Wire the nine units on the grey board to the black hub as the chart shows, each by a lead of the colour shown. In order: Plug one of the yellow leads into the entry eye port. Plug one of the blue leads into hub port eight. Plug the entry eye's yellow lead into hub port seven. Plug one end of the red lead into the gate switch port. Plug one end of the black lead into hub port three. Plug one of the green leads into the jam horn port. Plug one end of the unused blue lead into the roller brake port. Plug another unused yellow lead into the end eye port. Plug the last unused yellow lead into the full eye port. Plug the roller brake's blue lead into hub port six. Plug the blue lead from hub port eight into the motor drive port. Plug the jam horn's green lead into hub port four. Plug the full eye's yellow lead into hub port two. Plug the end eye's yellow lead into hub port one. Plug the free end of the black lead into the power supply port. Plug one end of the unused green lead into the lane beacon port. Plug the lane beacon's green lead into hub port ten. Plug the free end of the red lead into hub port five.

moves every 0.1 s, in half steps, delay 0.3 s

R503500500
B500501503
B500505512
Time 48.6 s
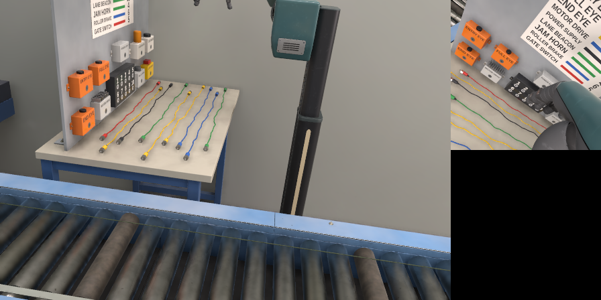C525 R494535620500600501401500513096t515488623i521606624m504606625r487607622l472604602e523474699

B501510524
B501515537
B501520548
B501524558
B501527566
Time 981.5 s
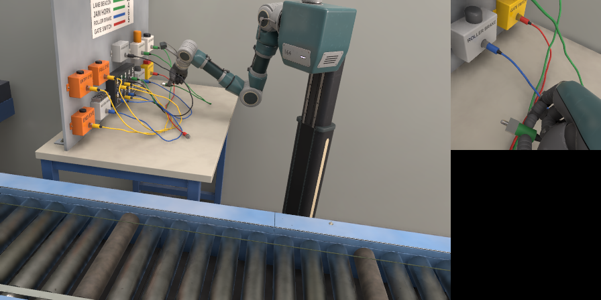C525 R445635685461591484501518598001t518536606i518559608m506545563r490543556l478542551e539626662

R443520509468516506500
R438522508472514504500
R444520508480510503500
R461514505
R480508503
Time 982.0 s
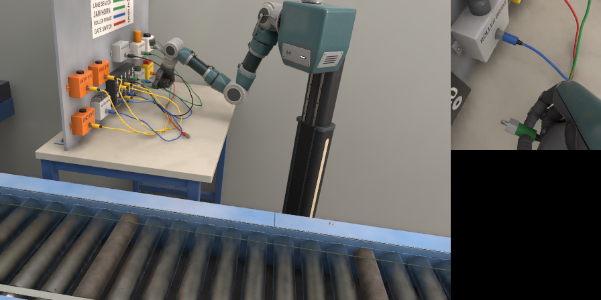C525 R429639686454581464512546588001t518536606i518559608m506545563r490543556l478542551e523623658

R489504502
hold
hold
hold
R503498500
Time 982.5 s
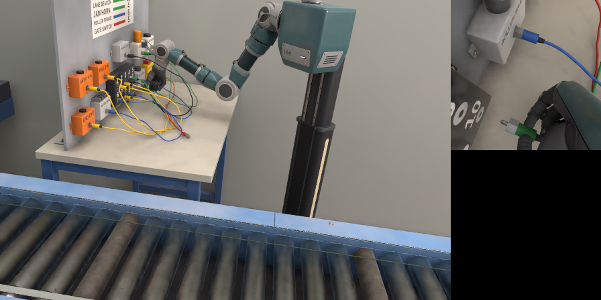C525 R422642687452579462514550586001t518536606i518559608m506545563r490543556l478542551e517621658

hold
hold
R506498499
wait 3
R492496501498494496500
R479494504497488490500
R472494507497486488500
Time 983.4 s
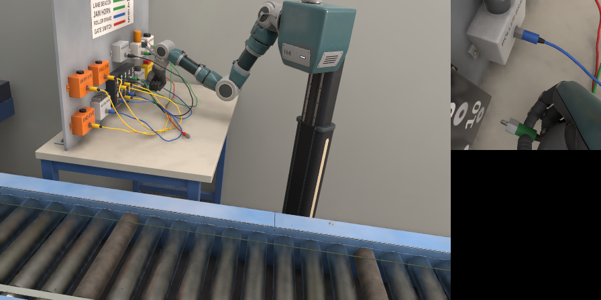C525 R423642687452579462514550586001t518536606i518559608m506545563r490543556l478542551e518621658

R478496506498488489500
R489494502499492494500i508471473
R500496500
hold
R503498500500500500500
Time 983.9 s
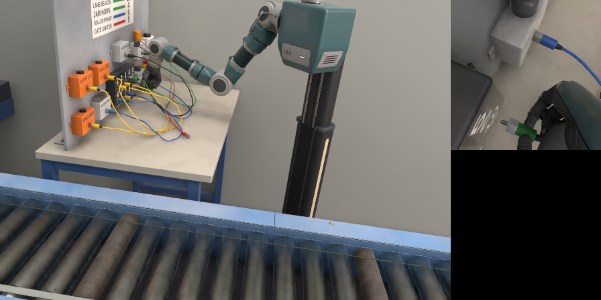C525 R418642688463582456510550586001t518536606i518559608m506545563r490543556l478542551e510616662

hold
hold
R500498500
R497498500
R494498501
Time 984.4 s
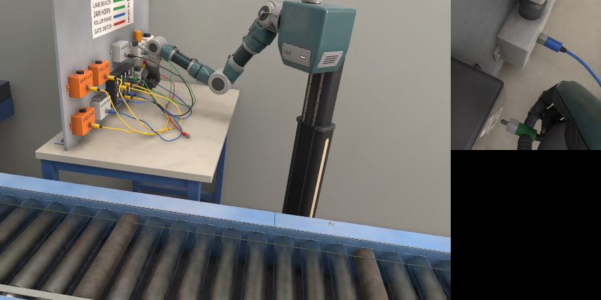C525 R417641688464582456509550586001t518536606i518559608m506545563r490543556l478542551e509615662

R494498501
R493498500
R492496497
R492496497t504527480
hold
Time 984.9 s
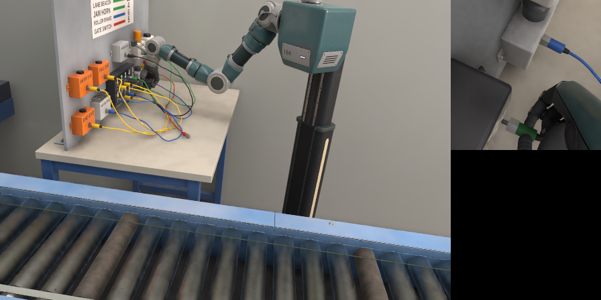C525 R416641689464582456509550586001t517537606i518559608m506545563r490543556l478542551e508614662

hold
hold
hold
hold
R495498496
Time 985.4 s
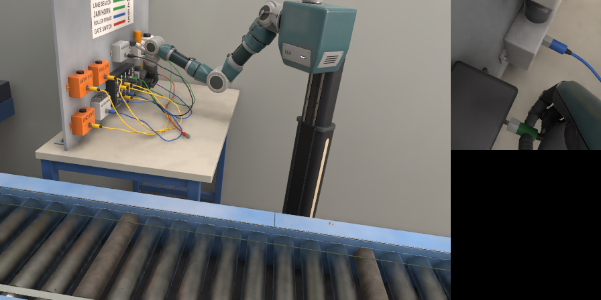C525 R415641689464582456510550586000t517537606i518560608m506545563r490543556l478542551e507614662

R492498497
R490496497t505525481i508469472
R488496499
R486496495
R485494493
R484494495
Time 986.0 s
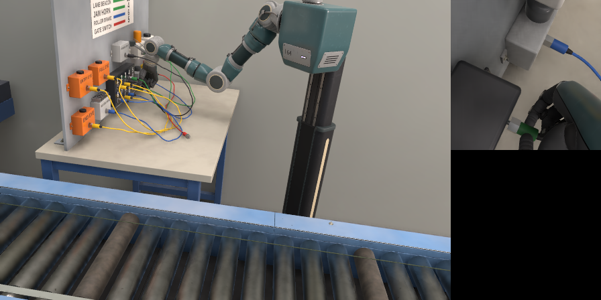C525 R415641688464582456510550586000t516538605i518560608m506545563r490543556l478542551e507614662

R484496498t506526479i508469476
hold
hold
hold
R497496500t504520486i505474484
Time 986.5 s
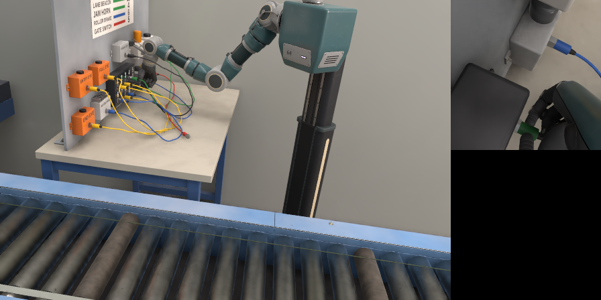C525 R414642688464582456510550586000t516538605i518561607m506545563r490543556l478542551e506613662

R502498504t502507496i502490496
R503500502t500499500i500500501
Ri500502500
R501498498t500499500i500503500
R506496499t500498499i500502499
R513490503t500497500i499502499
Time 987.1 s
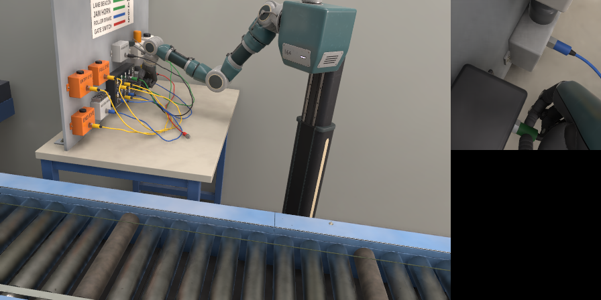C525 R414642689463582456509550586002t517536605i518561608m506545563r490543556l478542551e506614662

R520484507
R523474513t500497501m500499503r500498502l501499502
R525470514t501497501i500499500m500499506r500499504l500499502
R517476511r500498507l501498505e505498516
Rm500500506l501497504
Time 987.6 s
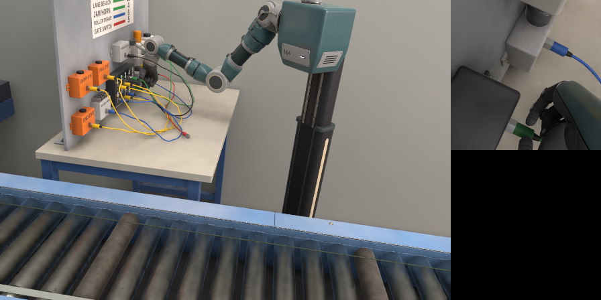C525 R416640690463582456509550586007t516533605i518565607m506545563r490543556l478542551e508614663

Rm500500506r500500504l501498505
Rr500500502l500499504
R506496499t500497500i500503500m500500502r500500502l500500502
R515484504500498503500m500500501l500500501
R528472509500492503500r500500502
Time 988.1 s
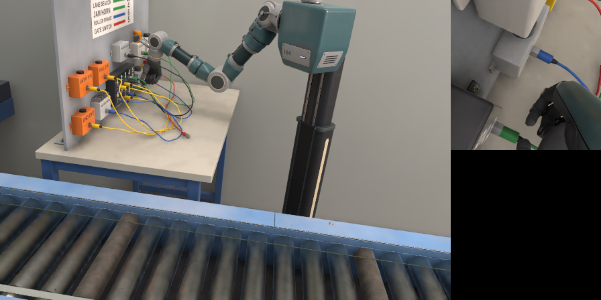C525 R418636692463582456509550586008t517531606i518564607m506544572r490541563l479539557e509614665

R540462508501482508500r500499501
R545458504502470514500
R551460496502464517500
R550462490502464517500
R551466483502464517500
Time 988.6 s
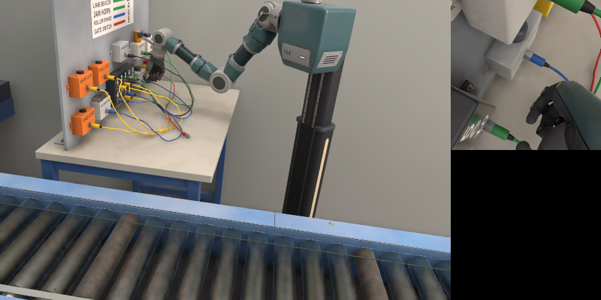C525 R424630693464581453500550587012t517528606i518567607m506544574r490540566l478539559e514617667

R550468480502464517500
R551472473503464515500
R549472469503464515500
R548476464503464515500
R548480461503464515500
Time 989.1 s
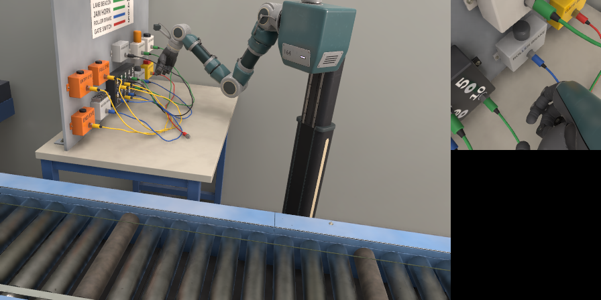C525 R437621689469577445465544582013t517528606i518567607m506544574r490540566l478539559e527621669

R545486454503462515500e547510501
R543490450503462515500
R543494447505462514500
R540496445503464512500
R538500441503464512500
